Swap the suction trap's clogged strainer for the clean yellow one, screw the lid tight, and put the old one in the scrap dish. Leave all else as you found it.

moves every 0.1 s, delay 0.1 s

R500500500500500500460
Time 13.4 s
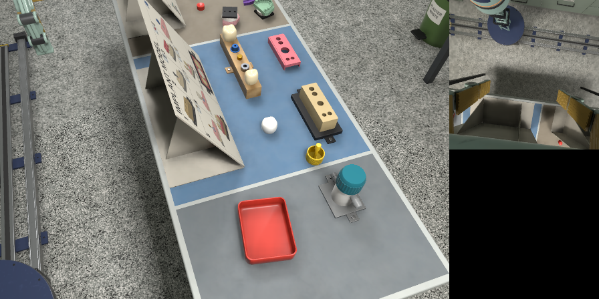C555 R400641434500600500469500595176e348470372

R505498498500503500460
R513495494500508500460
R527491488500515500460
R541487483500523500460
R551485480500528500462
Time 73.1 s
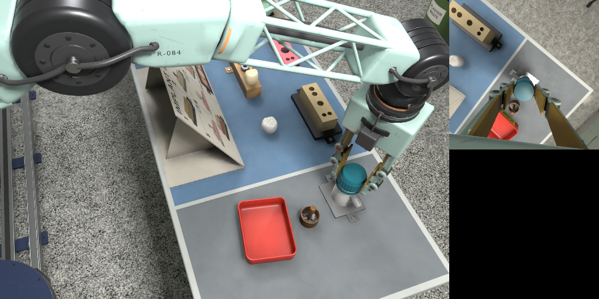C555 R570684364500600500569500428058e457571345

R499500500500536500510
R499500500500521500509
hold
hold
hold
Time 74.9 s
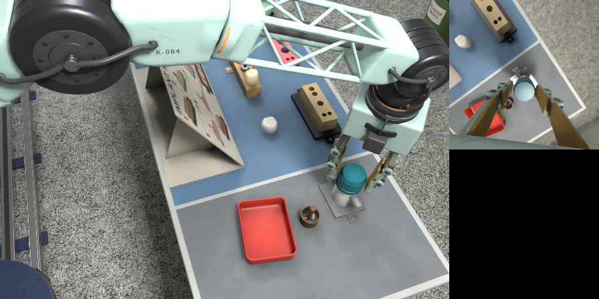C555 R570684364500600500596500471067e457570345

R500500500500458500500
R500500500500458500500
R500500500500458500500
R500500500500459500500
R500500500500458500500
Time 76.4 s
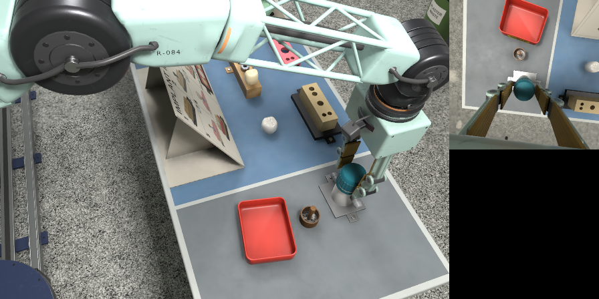C555 R570684364500600500464500593067e457570345

R500500499500458500500
R500500500500458500500
R500500500500459500500
R500500500500459500500
R500500500500458500500
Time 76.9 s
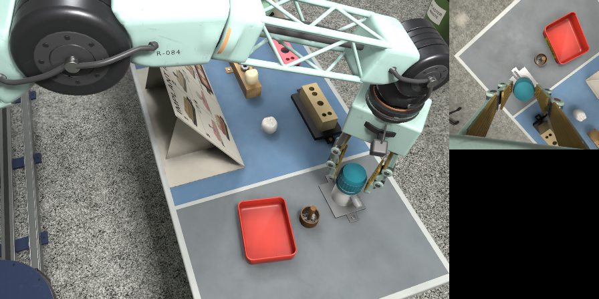C555 R570684364500600500409500542067e457570345

R500500500500458500500
R500500500500465500500
R500501500500480500500
hold
hold
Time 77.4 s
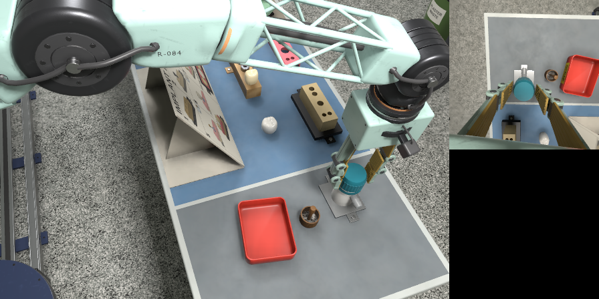C555 R570684364500600500402500479067e457571345

R500500500500501500460
R500499500500500500460
R500500500500500500460
R500500500500500500460
R499501500500500500490
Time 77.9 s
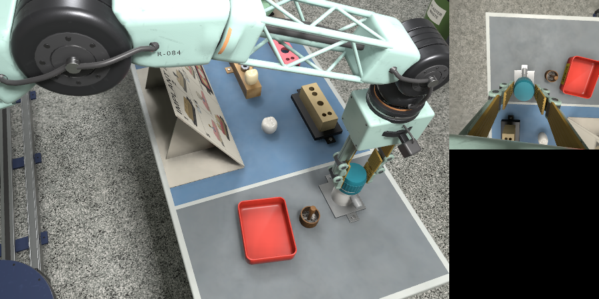C555 R570684364500600500402500479058e457571345

R499501500500500500490
R500501500500507500490
R500501500500523500500
R500501500500536500500
R499500500500541500500
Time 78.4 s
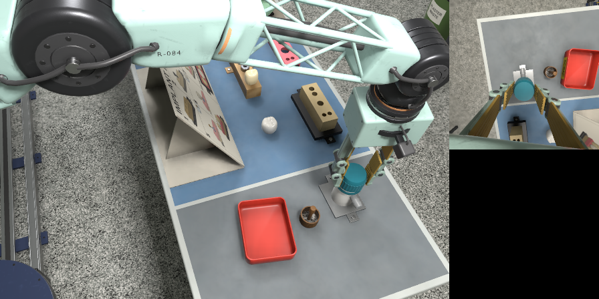C555 R570684364500600500400500508058e457571345

R500500500500542500500
R500500500500542500500
R500500500500542500500
R500500500500542500500
R500500500500542500500
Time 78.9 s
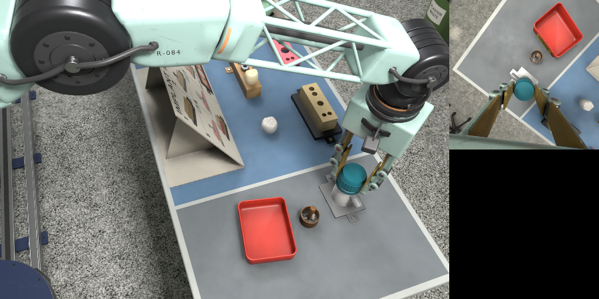C555 R570684364500600500428500570058e457570345

R500500500500542500500
R500500500500542500500
R500500500500542500500
R500500500500541500500
R500500500500542500500
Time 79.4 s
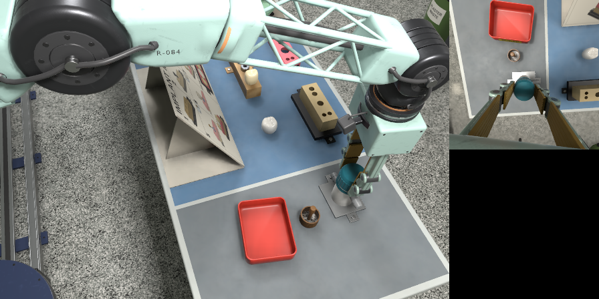C555 R570684364500600500497500600058e457570345

R500500500500542500500
R500500500500542500500
R500499500500542500500
R500499500500542500500
R500499500500542500500
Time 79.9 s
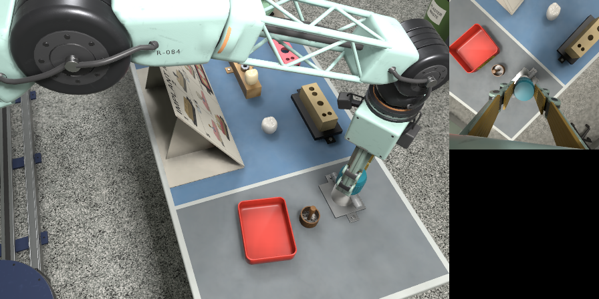C555 R570684364500600500573500568058e457570345

R500499500500542500500
R500499500500542500500
R500499500500542500500
R500499500500542500500
R500499500500542500500
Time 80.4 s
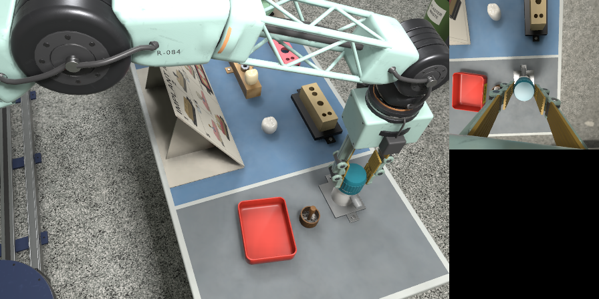C555 R570685364500600500600500506058e457570345

R500499500500542500500
R500499500500541500500
R499499500500541500500
R499499500500542500500
R499499500500542500500
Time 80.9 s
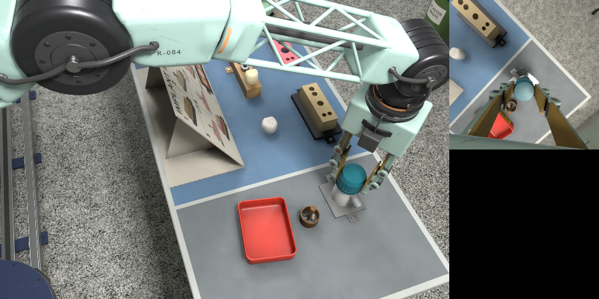C555 R570685364500600500576500435058e457570345

R499499500500542500510
R500499500500531500509
R500500500500515500500
R500501500
hold
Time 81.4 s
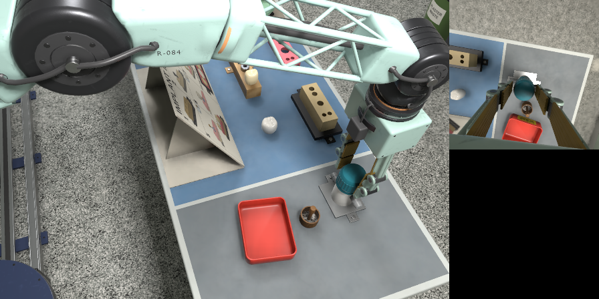C555 R570685364500600500534500406067e457571345

hold
hold
hold
R500501500500483500500
R500501500500466500500
R500500500500458500500
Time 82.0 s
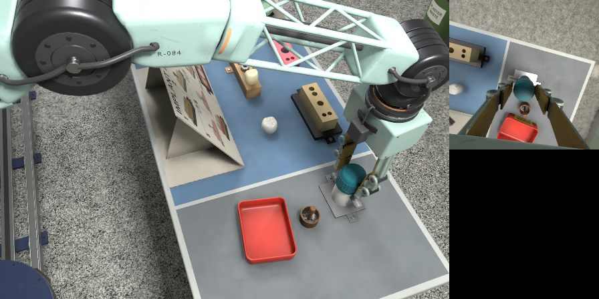C555 R570685364500600500548500413067e457571345

R500499500500457500500
R500499500500458500500
R500501500500458500500
R500501500500458500500
R500500500500458500500
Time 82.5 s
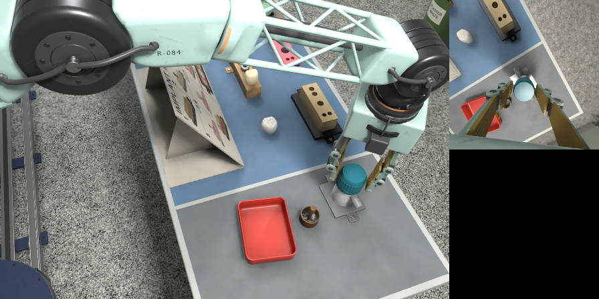C555 R570685364500600500596500472067e457571345

R500499500500458500500
R500500500500459500500
R500500500500458500500
R500500500500458500500
R500500499500458500500
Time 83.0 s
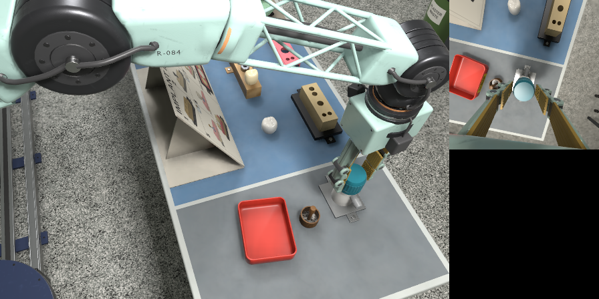C555 R570685364500600500585500553067e457570345

R500500499500459500500
R500501500500458500500
R500500501500458500500
R500500500500458500500
R500500500499458500500
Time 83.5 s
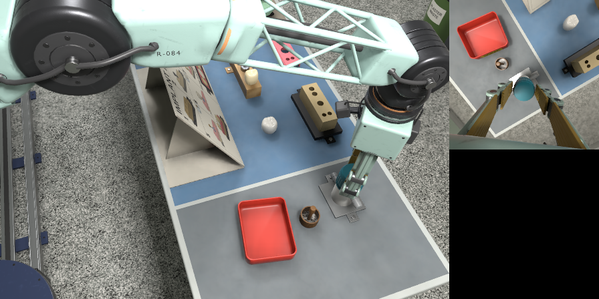C555 R570685364500600500524500597067e457571345

R500500500500459500500
R500500501500459500500
R500500499500458500500
R500499500500458500500
R500500500500458500500
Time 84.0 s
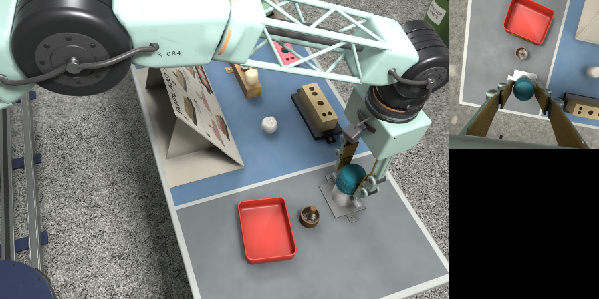C555 R570685364500600500449500586067e457571345

R500501500500459500500
R500500500500458500500
R500500500500458500500
R500500500500458500500
R500500500500458500500
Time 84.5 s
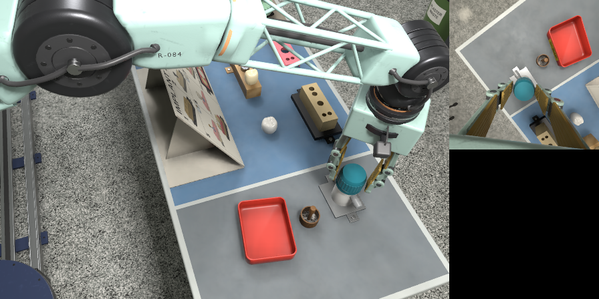C555 R570685364500600500404500527067e457571345

R500500500500458500500
R500500500500465500500
R500500500500481499500
hold
R499499500500500500500
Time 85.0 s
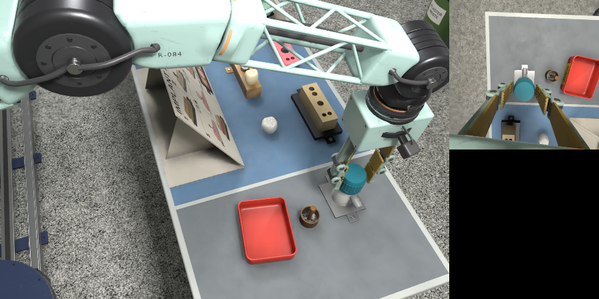C555 R570685364500600500402500479067e457570345

R500500500500500500460
R500501500500500500460
R500500500500501500460
hold
R500500500
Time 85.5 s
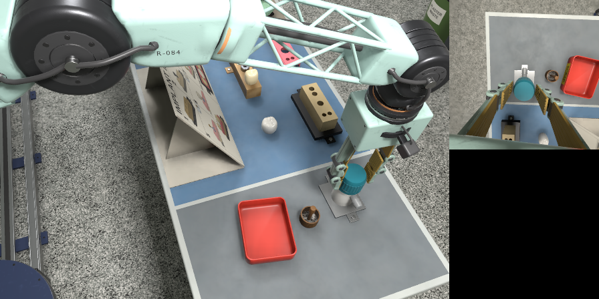C555 R570685364500600500402500480067e457571345

hold
hold
R500500500500500500460
R500500500500500500490
R500500500500500500490
R500500500500506500490
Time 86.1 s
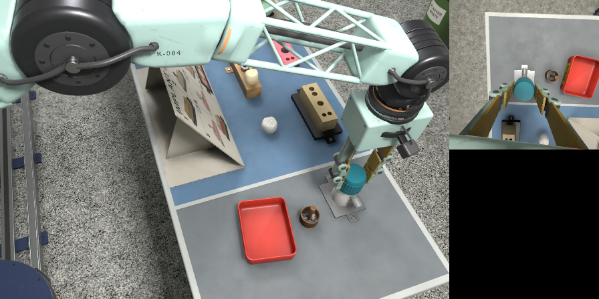C555 R570685364500600500402500480058e457571345

R500500500500522500500
R500500500500536500500
R500500500500541500500
R500500500500541500500
R500500500500542500500
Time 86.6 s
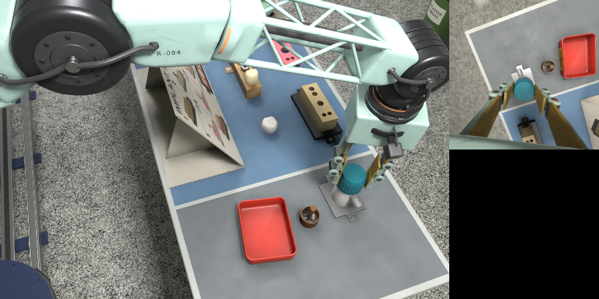C555 R570685364500600500405500530058e457570345

R500500500500542500500
R500500500500542500500
R500500500500542500500
R500500500500542500500
R500499500500542500500
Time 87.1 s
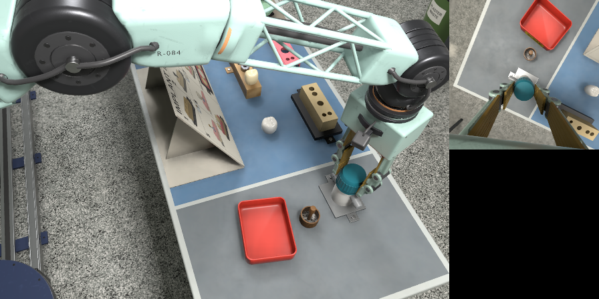C555 R570685364500600500453500588058e457571345

R500499500500542500500
R500499500500542500500
R500499500500542500500
R500499500500542500500
R500499500500542500500
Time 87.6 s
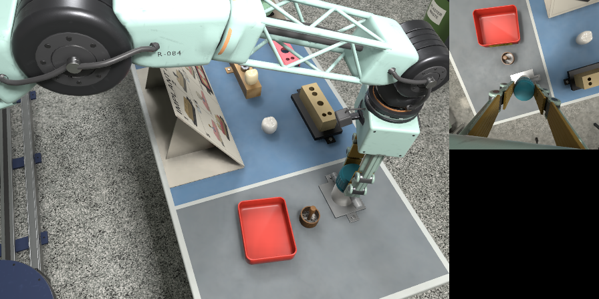C555 R570685364500600500520500598058e457571345

R500499500500541500500
R500499500500542500500
R500499500500542500500
R500499500500542500500
R500499500500542500500
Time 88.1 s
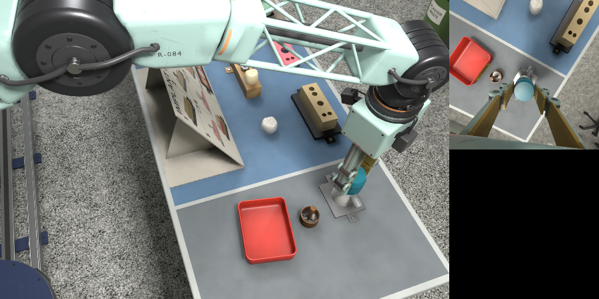C555 R570685364500600500583500556058e457571345

R500499500500542500500
R500499500500542500500
R500498500500541500500
R500498500500542500500
R500498500500542500500
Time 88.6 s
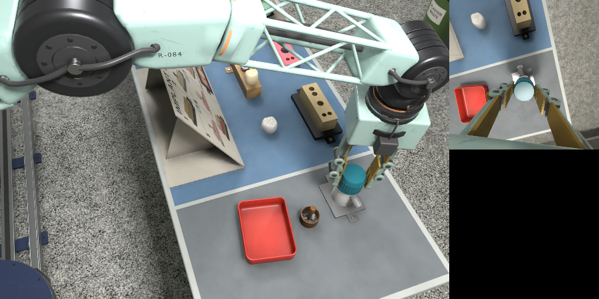C555 R570685364500600500597500476058e457571345

R500498500500542500500
R500498500500542500500
R500498500500542500500
R500498500500541500510
R500499500500531500509
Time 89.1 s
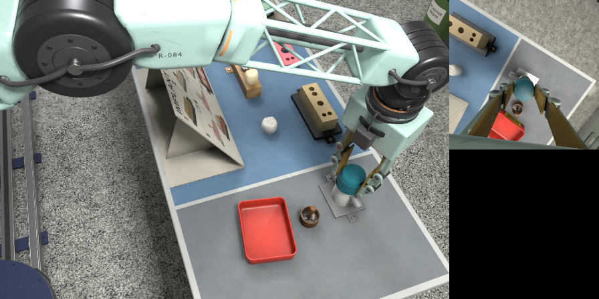C555 R570685364500600500552500415058e457571345

R500500500500515500500
hold
hold
hold
hold
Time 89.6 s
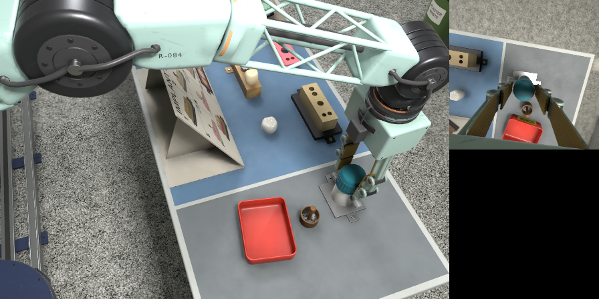C555 R570685364500600500534500406067e458571345

R500501500
hold
hold
hold
R500500500500483500500
R500500500500466500500
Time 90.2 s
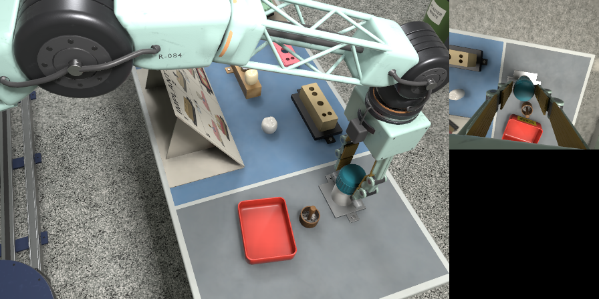C555 R570686364500600500536500407067e458572345

R500500500500458500500
R500500500500458500500
R500500500500458500500
R500500500500458500500
R500499500500458500500
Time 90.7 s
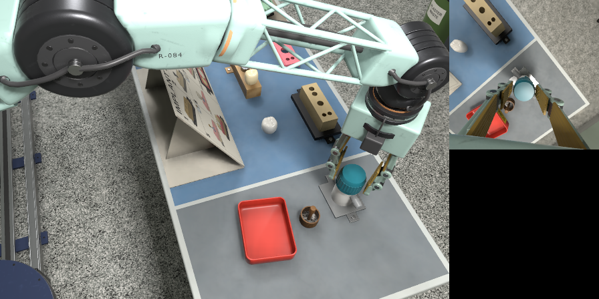C555 R570686364500600500593500464067e457571345

R500500500500459500500
R500500500500459500500
R500500500500458500500
R500500500500458500500
R500500500500459500500
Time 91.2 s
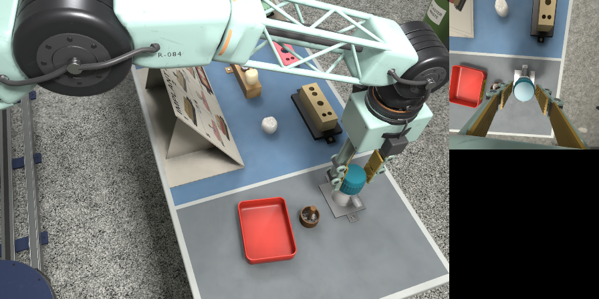C555 R570685364500600500595500532067e457571345

R500500500500459500500
R500500500500458500500
R500500500500458500500
R500500500500459500500
R500500500500459500500
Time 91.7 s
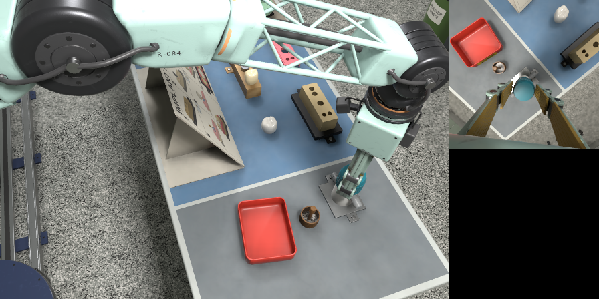C555 R570686364500600500540500592067e457571345

R500500500500458500500
R500501500500458500500
R500500500500459500500
R500499500500459500500
R500500500500458500500
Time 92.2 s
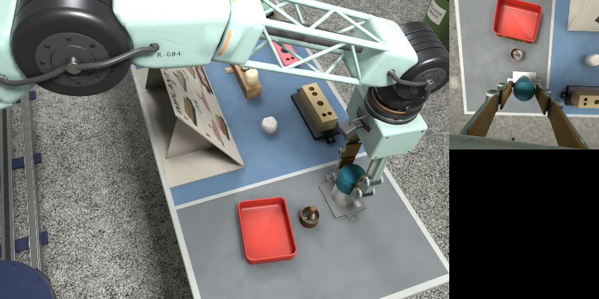C555 R570685364500600500473500596067e457571345

R500500500500458500500
R500500500500459500500
R500500500500459500500
R500500500500458500500
R500500500500458500500
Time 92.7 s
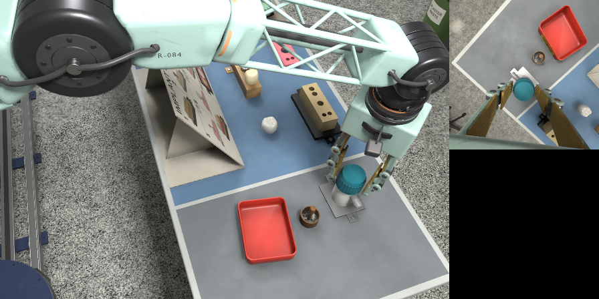C555 R570686364500600500410500543067e457571345

R500500500500459500500
R500500500500459500500
R500500500500465500500
R500500500500480500500
hold
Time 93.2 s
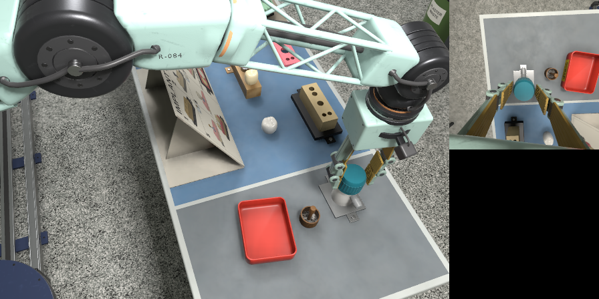C555 R570685364500600500401500483067e458572345

hold
R500500500500501499460
R500500500500500499460
R500499500500500500460
R500500500500500500460
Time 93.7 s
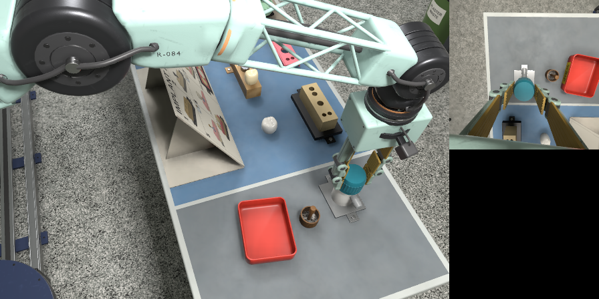C555 R570686364500600500402500482057e457571345

R500500500500500500490
R500500500500500500490
R500500500500507500490
R500500500500522500500
R500500500500536500500
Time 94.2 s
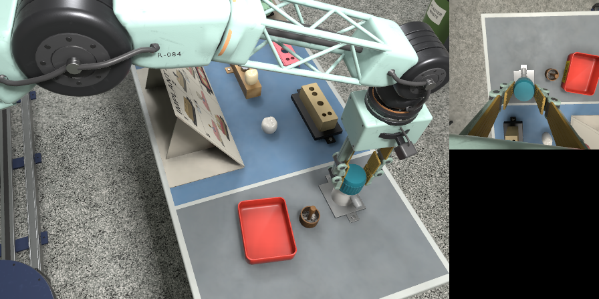C555 R570686364500600500400500495057e457571345

R500500500500541500500
R500500500500542500500
R500499500500542500500
R500499500500541500500
R500499500500541500500
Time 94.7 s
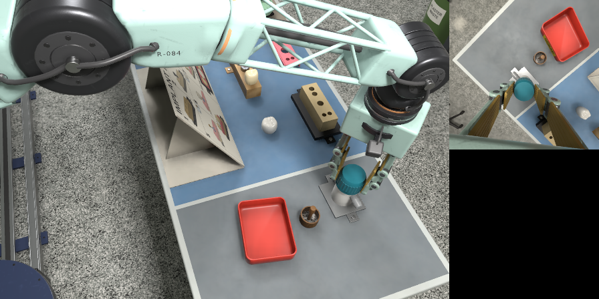C555 R570686364500600500424500566057e457571345

R500499500500542500500
R500499500500542500500
R500499500500542500500
R500499500500541500500
R500499500500541500500
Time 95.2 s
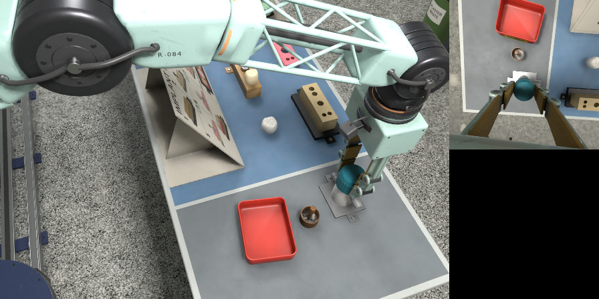C555 R570686364500600500484500599057e457571345

R500499500500542500500
R500499500500542500500
R500499500500542500500
R500499500500541500500
R500499500500542500500
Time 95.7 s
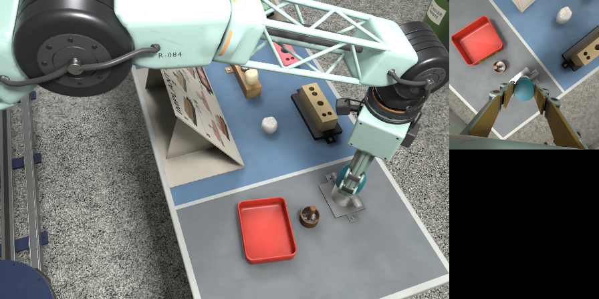C555 R570686364500600500556500583057e457571345

R500499500500542500500
R500498500500542500500
R500498500500541500500
R500498500500542500500
R500498500500542500500
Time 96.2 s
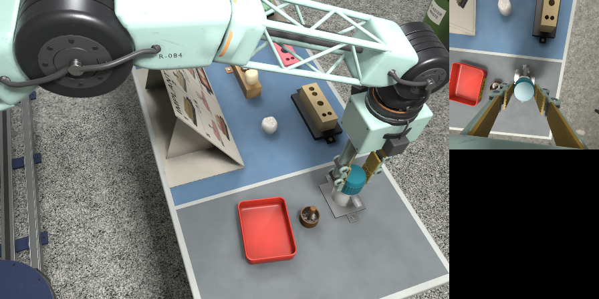C555 R570686364500600500599500513057e458572345

R500498500500542500500
R500498500500541500500
R500498500500541500500
R500498500500542500500
R500498500500542500500
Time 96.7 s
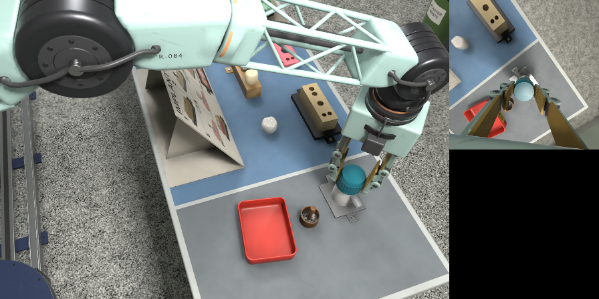C555 R570686364500600500585500448057e458572345

R500498500500543500500
R500499500500544499490
R500499500500533499490
R500500500500516499490
R500500500
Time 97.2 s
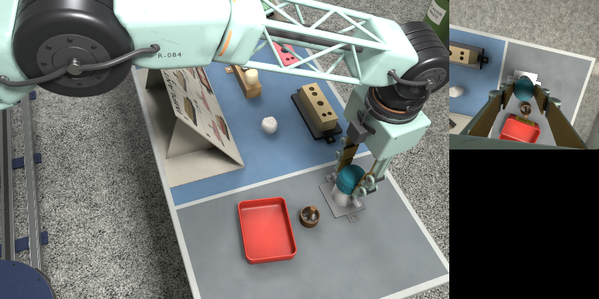C555 R570686364500600500536500407059e457571345

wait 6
R500500500500501500514
hold
hold
R500500500500501500500
R500498500
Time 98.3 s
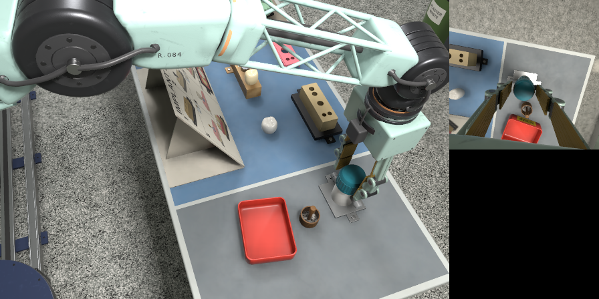C555 R570686364500600500535500406072e457571345

R500490500
R500478500
R499462500
R496455498500499500464
R487465491500498500500
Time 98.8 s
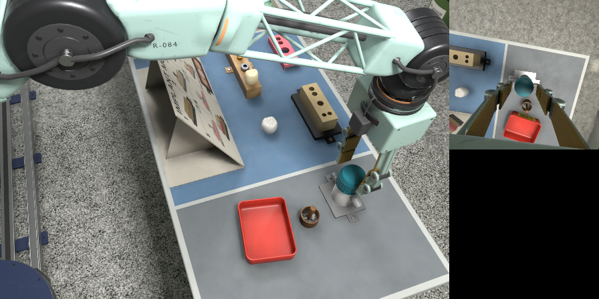C555 R570674364501600500534500406072e455563344

R476486483500497501500
R467506477500497501500
R462517474500496501500
R463528476500496501500
R470535480500497501500
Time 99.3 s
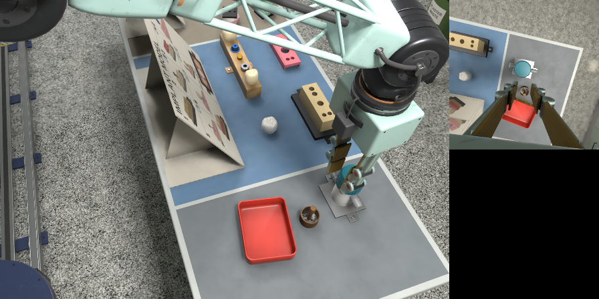C555 R557672355501600500539500408036e448544339

R482534488
R492525494499499501500
R498513499
hold
hold
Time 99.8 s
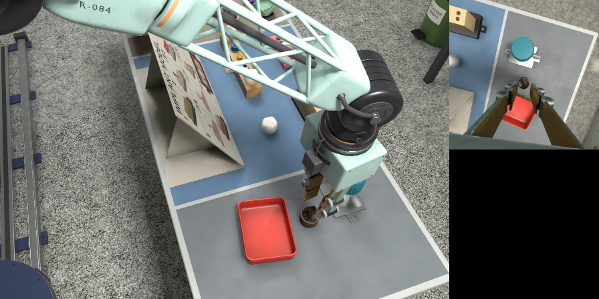C555 R549686349501600500542500409036e447542336

hold
R500508501
R499514501
R499518501
R499515500
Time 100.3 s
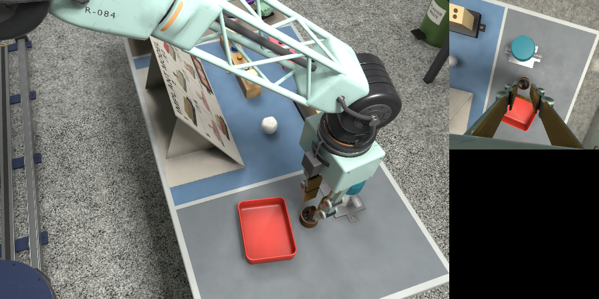C555 R548690349500600500542500409036e448545337

R500509500
hold
hold
R500499500500500500464
hold
